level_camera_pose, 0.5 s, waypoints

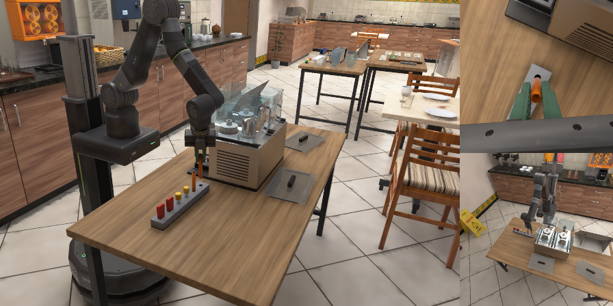R -90 567 1176, -1 97 24, 100 0 5, 14. Base. Camera 714, 2 42 91, 100 -4 0
R477642544499597524600500505014 B500500500

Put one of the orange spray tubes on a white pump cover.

R479615547497597524599500512000
